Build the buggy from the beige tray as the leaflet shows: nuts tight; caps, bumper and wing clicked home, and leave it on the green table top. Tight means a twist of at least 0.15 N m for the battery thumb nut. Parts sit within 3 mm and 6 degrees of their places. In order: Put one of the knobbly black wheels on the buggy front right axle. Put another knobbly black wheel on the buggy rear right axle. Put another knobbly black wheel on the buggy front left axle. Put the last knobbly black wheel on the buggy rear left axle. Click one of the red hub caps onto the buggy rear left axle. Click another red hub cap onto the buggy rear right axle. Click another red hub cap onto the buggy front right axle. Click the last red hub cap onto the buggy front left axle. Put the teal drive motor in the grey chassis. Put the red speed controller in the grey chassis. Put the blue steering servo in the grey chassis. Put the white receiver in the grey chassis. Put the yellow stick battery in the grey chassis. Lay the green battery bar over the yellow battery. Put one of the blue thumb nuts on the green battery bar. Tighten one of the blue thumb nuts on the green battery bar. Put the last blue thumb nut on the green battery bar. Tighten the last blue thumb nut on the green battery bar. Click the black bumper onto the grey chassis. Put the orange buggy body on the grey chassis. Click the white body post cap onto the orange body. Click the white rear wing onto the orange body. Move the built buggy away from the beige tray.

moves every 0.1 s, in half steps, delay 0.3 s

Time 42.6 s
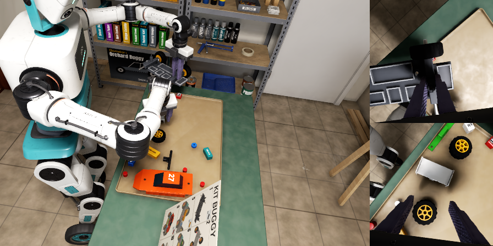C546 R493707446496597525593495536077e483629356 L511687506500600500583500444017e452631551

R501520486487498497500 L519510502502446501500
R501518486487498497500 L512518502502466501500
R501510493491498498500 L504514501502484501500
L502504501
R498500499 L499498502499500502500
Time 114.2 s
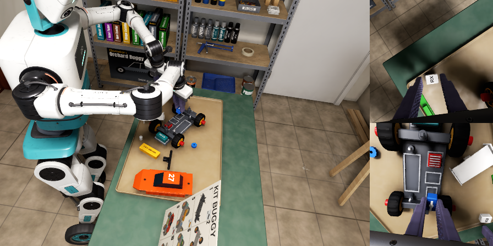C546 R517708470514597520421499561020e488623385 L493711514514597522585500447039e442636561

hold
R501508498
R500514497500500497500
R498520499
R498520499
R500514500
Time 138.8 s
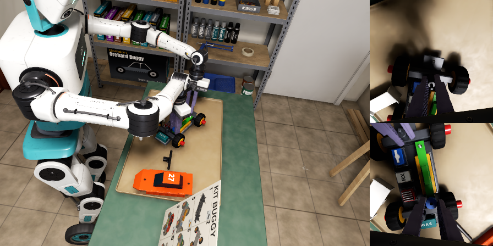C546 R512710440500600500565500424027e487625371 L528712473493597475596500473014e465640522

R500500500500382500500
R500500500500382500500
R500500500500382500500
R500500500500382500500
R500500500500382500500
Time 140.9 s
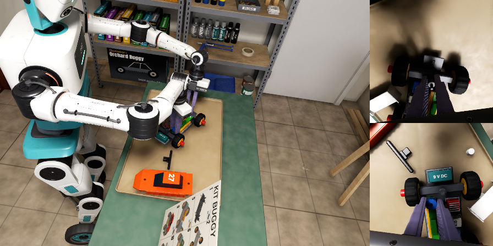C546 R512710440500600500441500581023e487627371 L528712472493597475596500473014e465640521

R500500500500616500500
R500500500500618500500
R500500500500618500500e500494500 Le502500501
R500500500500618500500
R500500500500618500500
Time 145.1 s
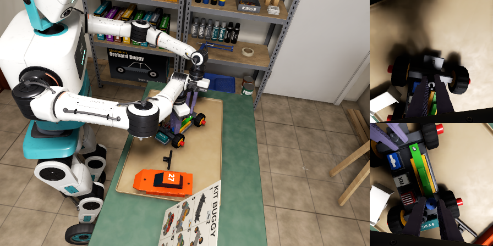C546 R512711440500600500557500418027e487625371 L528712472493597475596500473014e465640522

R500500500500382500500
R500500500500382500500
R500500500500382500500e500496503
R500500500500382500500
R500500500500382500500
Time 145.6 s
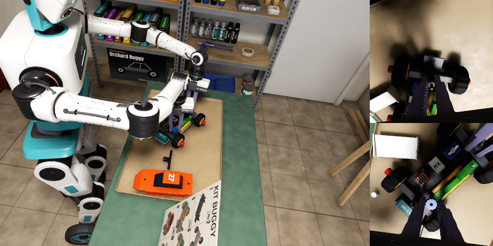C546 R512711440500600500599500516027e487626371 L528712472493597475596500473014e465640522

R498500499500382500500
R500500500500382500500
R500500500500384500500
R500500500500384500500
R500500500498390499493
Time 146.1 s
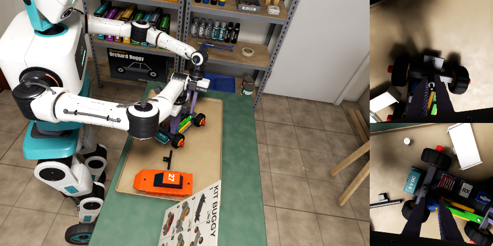C546 R512711440500600500529500596027e487626371 L528712472493597475596500473014e465640522

R500500500498432499500
R502500501500476500500
R500500500
hold
hold
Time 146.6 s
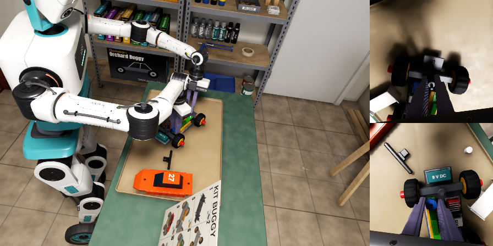C546 R512711440500600500438500579025e487627371 L528712472493597475596500473014e465640522

R500500500500550500496e502494501
R500500500500600500500
R500500500500616500500
R500500500500618500500
R500500500500618500500e500494500
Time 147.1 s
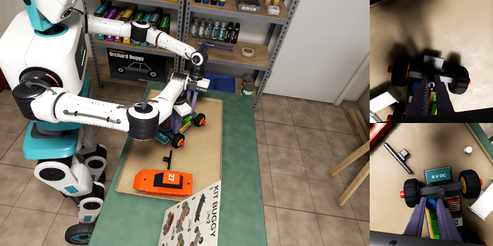C546 R512711440500600500449500586023e487627371 L528712472493597475596500473014e465640522

R500500500500618500500
R500500500500618500500
R500500500500618500500
R500500500500618500500e500494500 Le500500503
R500500500500618500500
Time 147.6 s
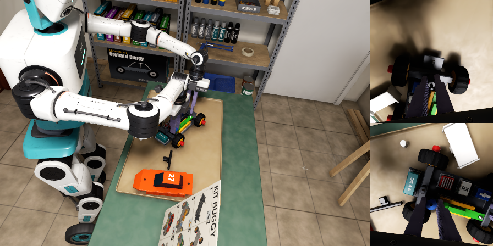C546 R512711440500600500555500583023e487626371 L528712472493597475596500473014e465639521

R500500500500618500500
R500500500500618500500
R500498500500618500500
R500498500500618500500
R500498500500618500500e500492503
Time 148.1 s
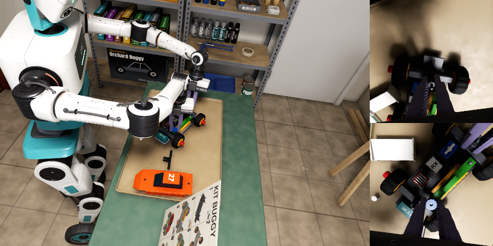C546 R512711440500600500599500487023e487626371 L528712472493597475596500473014e465639522

R500498500500616500500
R500498500500616500500
R500498500500618500500
R500498500500618500500
R500498500500618500500e500490503
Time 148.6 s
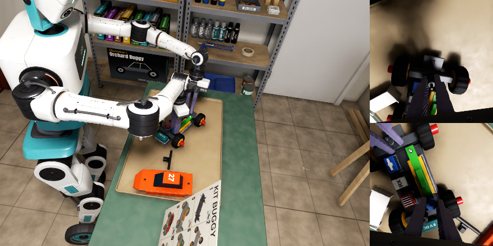C546 R512711440500600500531500405023e487625371 L528712472493597475596500473014e465639522

R500498500500618500500
R500498500500618500500
R500498500500618500500
R500498500500610500510 L498500499
R500498500500568500504
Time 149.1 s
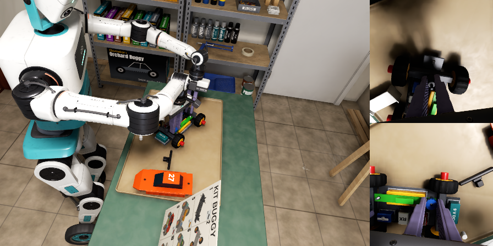C546 R512711440500600500428500431023e487624372 L528712472493597475596500473014e465639522

R500498500500524500500
hold
hold
hold
hold
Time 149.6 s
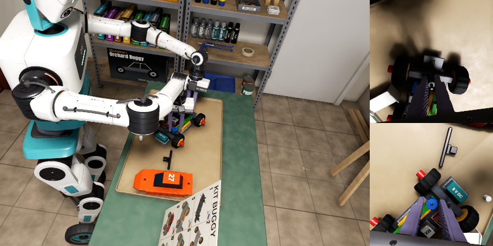C546 R512710440500600500400500499033e487623372 L528712472493597475596500473014e465639522

hold
R500500500500450500500
R500500500500402500500
R500500500500386500500
R500500500500384500500e500496503
R500500500500384500500
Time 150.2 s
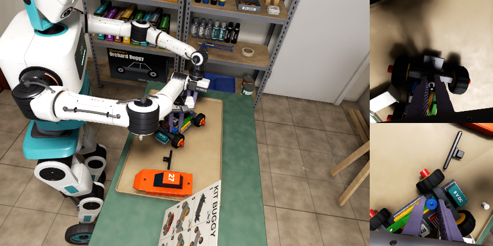C546 R512710440500600500407500463027e487624371 L528712472493597475596500473014e465639522

R500500500500384500500
R500500500500384500500
R500500500500384500500
R500500500500386500500
R500500500501386498500
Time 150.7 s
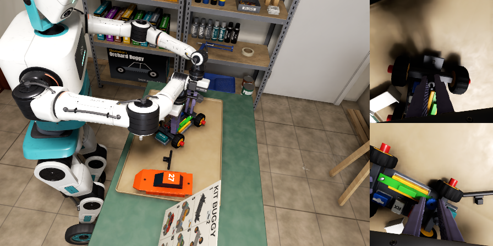C546 R512710440500600500480500402027e487624372 L528712472493597475596500473014e465639522

R500500500501384498500
R500500500500384500500
R500500500500384500500e500494503
R500500500500384500500
R500500500500384500500
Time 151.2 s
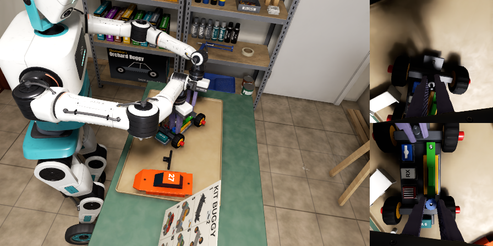C546 R512710440500600500578500438027e487626371 L528712472493597475596500473014e465639522

R500500500500384500500
R500500500500384500500
R500500500500384500500
R500500500500384500500
R500500500500386500500
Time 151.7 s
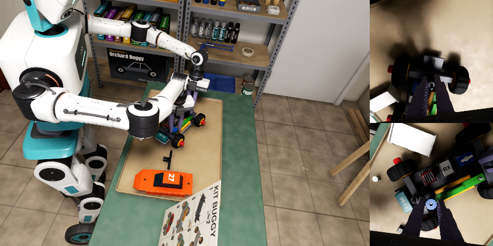C546 R512710440500600500585500552027e487626371 L528712472493597475596500473014e465640522

R500500500500386500500e500494503
R500500500498384499500
R500498500498384499500
R497500500500384500500
R500500500500384500500
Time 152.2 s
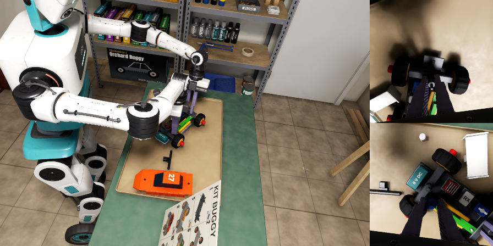C546 R512710440500600500504500600027e487626371 L528712472493597475596500473014e465639522

R500500500500392500493
R500500500500434500500
R500500500500478500500
R500500500
hold
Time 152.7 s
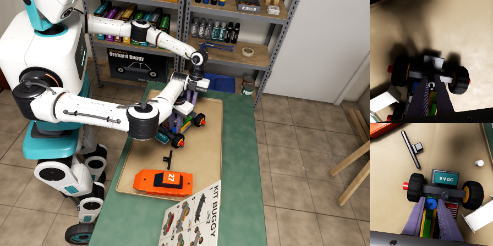C546 R512710440500600500416500555027e487627371 L528712472493597475596500473014e465639522

hold
R500500500500548500497
R500500500500598500500
R500500500500614500500e502496501
R500500500500616500500
R500500500500616500500
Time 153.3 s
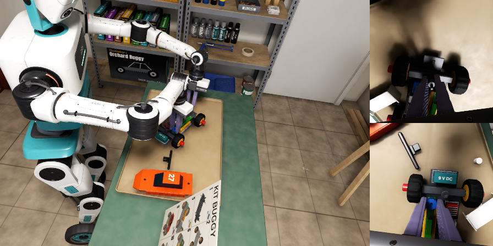C546 R512710440500600500430500571023e487627370 L528712472493597475596500473014e465639522

R500500500500616500500
R500500500500616500500e500494503 Le499502502
R500500500500616500500
R500500500500616500500
R500500500500618500500
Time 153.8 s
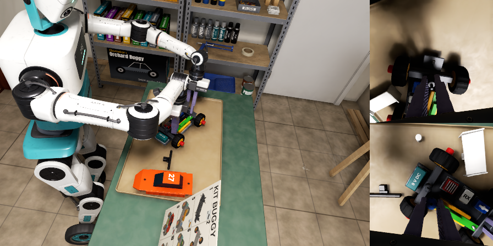C546 R512710440500600500542500591023e487626371 L528712472493597475596500473014e465639522

R500500500500618500500
R500500500500616500500e500492503 Le499502502
R500500500500616500500
R500500500500616500500
R500500500500616500500
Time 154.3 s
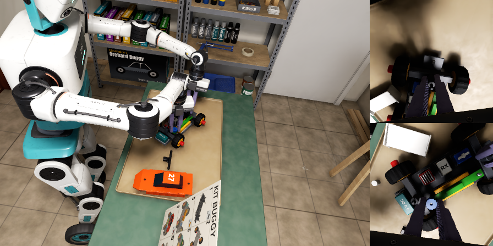C546 R512711440500600500599500514023e487626371 L528712472493597475596500473014e465639522

R502500501500616500500
R502500501500616500500
R500500500501616498500e500492500
R500500500501616498500
R500498500500616500506
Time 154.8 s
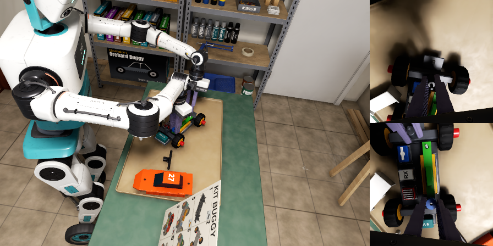C546 R512711440500600500557500418023e487625371 L528712472493597475596500473014e465640522

R502498501500618500500
R502498501500618500500
R500498500500616500500e500494503
R500498500500616500500
R500498500500616500500
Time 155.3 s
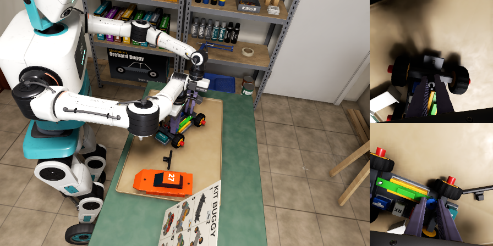C546 R512711440500600500451500413023e487624371 L528712472493597475596500473014e465639522

R500498500500608500510
R500498500500568500504
hold
hold
R500500500500500500500
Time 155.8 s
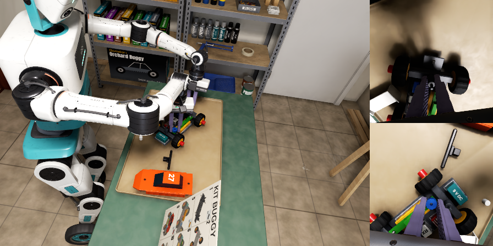C546 R512711440500600500400500497022e487624372 L528712472493597475596500473014e465640522

hold
hold
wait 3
R500500500500450500500
R500500500500402500500e500500500
R498500499500386500500
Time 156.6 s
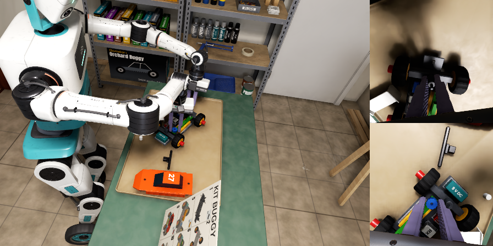C546 R512710440500600500400500501026e487624372 L528712472493597475596500473014e465640522

R500500500500384500500
R500500500500384500500
R500500500500384500500
R500500500500384500500
R501500498500384500500e500496503
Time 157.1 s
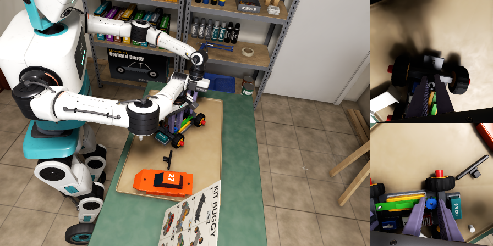C546 R512710440500600500430500429026e487624371 L528712472493597475596500473014e465640522

R500500500500384500500
R500500500500384500500
R500500500500386500500
R500500500500386500500
R500500500500384500500
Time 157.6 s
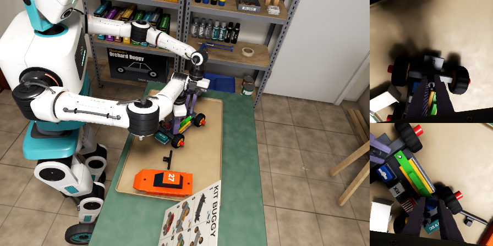C546 R512711440500600500532500405026e487625372 L528712472493597475596500473014e465640522

R500500500500384500500
R500500500502384501500
R500500500502384501500e500496500
R500500500500384500500
R500500500500384500500
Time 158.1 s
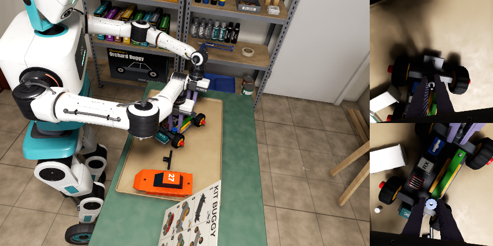C546 R512710440500600500599500486026e487626371 L528712472493597475596500473014e465640522

R500500500500384500500
R500500500500384500500
R500500500500384500500
R500500500500384500500
R500500500500384500500
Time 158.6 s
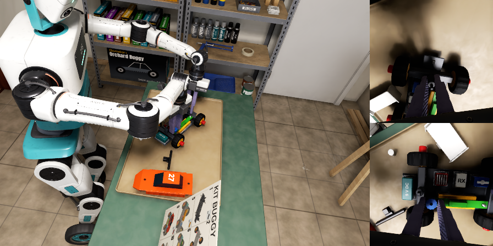C546 R512710440500600500557500582026e487626371 L528712472493597475596500473014e465640522

R500500500500384500500
R500500500500386500500e502496501
R500500500500394500487
R500500500500432500500
R500500500
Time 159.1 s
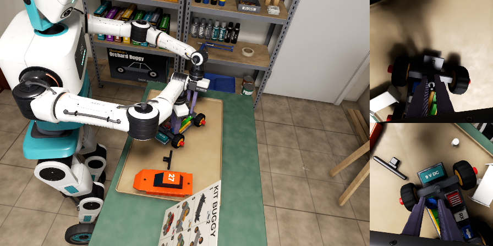C546 R512711440500600500452500588026e487627371 L528712472493597475596500473014e465640522

hold
hold
hold
hold
hold
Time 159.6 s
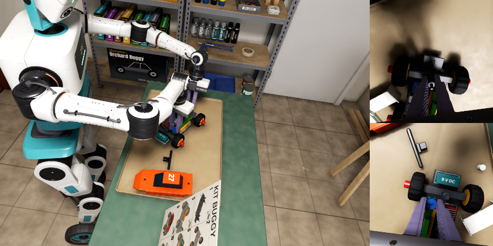C546 R512711440499600500415499553022e487627371 L528712472493597475596500473014e465640522

R500500500498548499500
R500500500498598499500
R500500500500614500500
R500500500500614500500e502494501
R500500500498616499500
R500500500498616499500
R500500500500616500500
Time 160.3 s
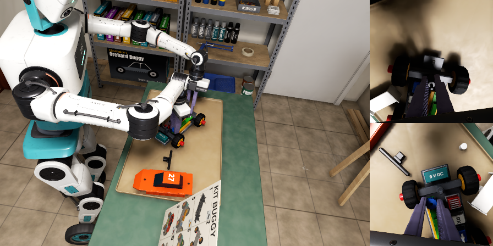C546 R512711440499600500458499591022e487627371 L528712472493597475596500473014e465640522

R500500500500616500500
R500500500500616500500
R500498500500616500500e500492503 Le502500501
R500498500500616500500
R502498501500616500500
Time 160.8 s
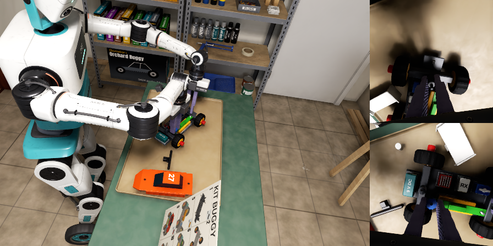C546 R512711440500600500570500571022e487627371 L528712472493597475596500473014e465639522

R502498501500616500500
R500498500500616500500
R500498500500616500500
R500498500500616500500e500492503
R502498501500616500500
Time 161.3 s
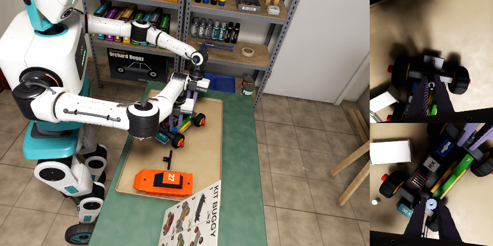C546 R512711440500600500598500480022e487626371 L528712472493597475596500473014e465639522

R502498501500616500500
R500498500500616500500
R500498500500616500500
R500498500500616500500
R502498501500616500500e500492503
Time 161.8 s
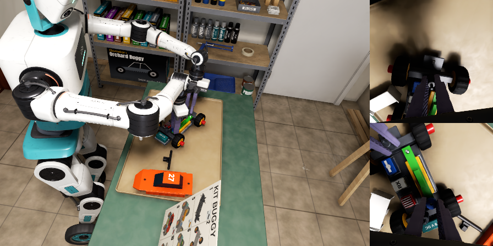C546 R512711440500600500526500403022e487625371 L528712472493597475596500473014e465639522

R502498501500616500500
R501498498500618500500
R501498498500618500500
R501498498500610500500
R501498498500570500500e500492503
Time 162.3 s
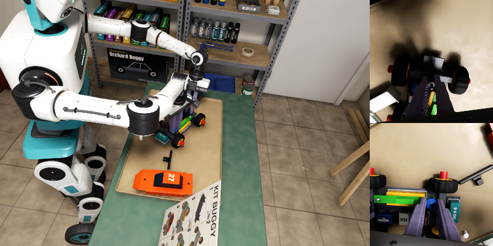C546 R512711440500600500426500433022e487624372 L528712472493597475596500473014e465639522

R503498500500528500500
hold
hold
R501498498500502500510 L500500500500500500510
R500498500500502500507 L500500500500500500508
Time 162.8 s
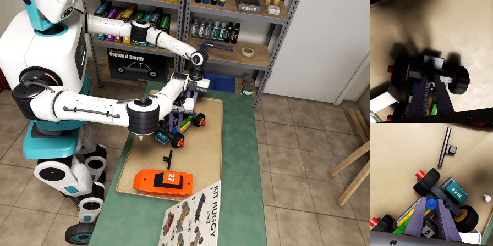C546 R512711440500600500400500500022e487623372 L528712472493597475596500472014e465639522

hold
R500500500
L500500500
hold
R498496499500498500500 L500494500
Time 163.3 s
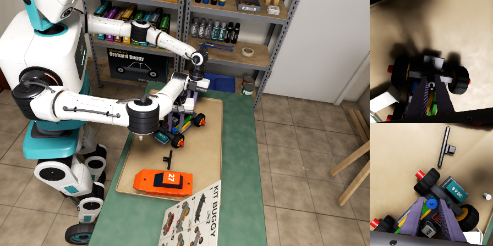C546 R512710440500600500400500501032e487623372 L528712472493597475596500472024e465639522

R501468496498492499500 L500472500
R506440487497480500500 L500444500
R515448458496452505500 L499424504
R526476429494424508503 L499420504
R534500409495410509500 L499450502
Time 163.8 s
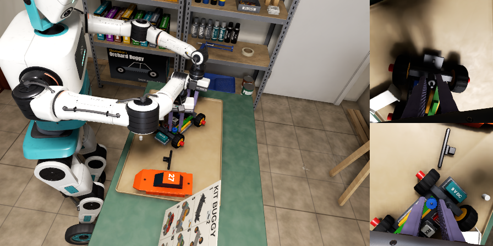C546 R512708440500600500400500499029e487621371 L528709472493597475596500472022e465638522

R539510400496402512500 L499484502
R540514396496398512500
R540514396497398513500
R540514396499400514500
R541514397499400517500
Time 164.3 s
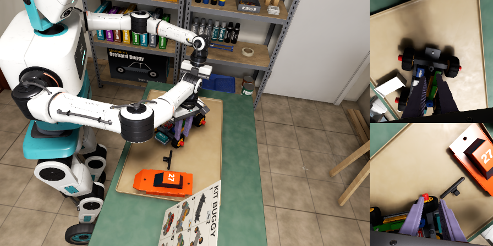C546 R520702420495600494424493435032e485620361 L528694473493597475596500472022e466631524

R540512399501400518500
R539512400502402520500
R538512402503404518500
R538514405505408519500
R532522418503422518500
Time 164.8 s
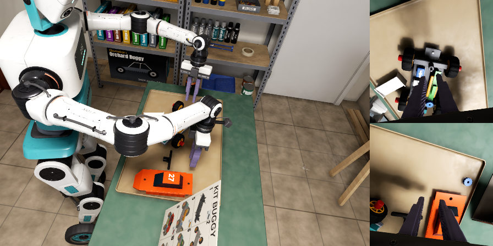C546 R531705392489598486511487401032e482624354 L528695473493597475596500472022e466631524

R524530442502440514500
R514522470501466508500
R506508489500488503500
hold
hold
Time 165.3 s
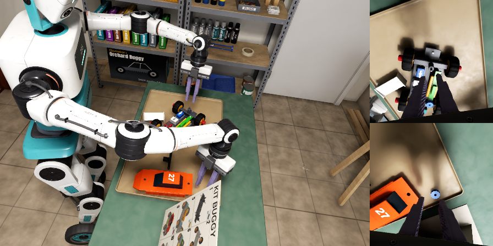C546 R541711369485597480577499436032e483629355 L528695473493597475596500472022e466631524

R502524501
R502546501
R500548500
R501536498500500500467
R502520501
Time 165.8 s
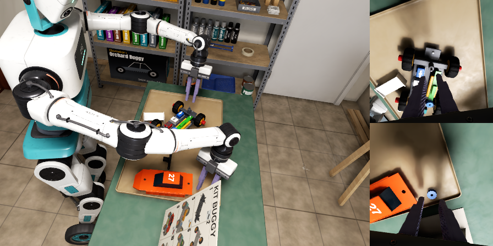C546 R541715367484597479580500441032e483633357 L528695473493597475596500472022e466631524

hold
R500500500
hold
hold
R500496503501502498500 L498500496500504497500
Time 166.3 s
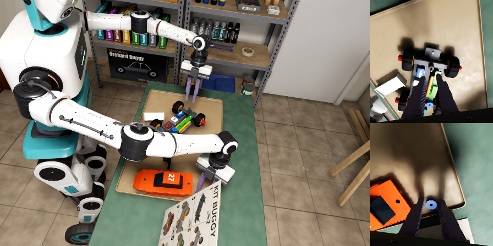C546 R542722368484597479580500441032e484635359 L528695473493597475596500472022e466631524

R498478519500510497500 L483500476499532482500
R496460540501520496500e501472498 L468502457500560464500
R490458574502536494500e505472509 L460502447502574456500
R487468602503552493500e507480521 L458500443505578455500
R489476616503558493500 L458500441509578456500e490506522
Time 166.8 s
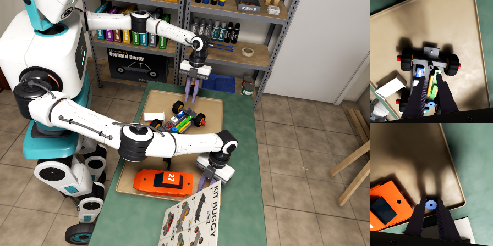C546 R541720369485597480578499438022e484634358 L526695471496597476593494463022e465631527

R487478618505560494500 L457500442512578456500
R486476620505562494500 L458500443518578455500
R487474618505564497500 L460498442522576456500
R487476618504564498500 L458500441527574457500
R487478618506562499500 L460502445528570459500
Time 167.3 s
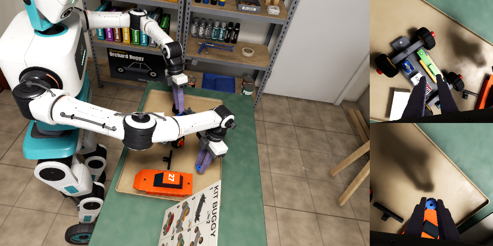C546 R538711396484598490542497409022e486629364 L515695455521595477535471411022e462632535

R486478620506562499500 L468510457523554468500
R487476618504562501500 L479522472515536478500
R487476618505562504500 L488518486509520489500
R487476618505562507500
R488482611504562508500
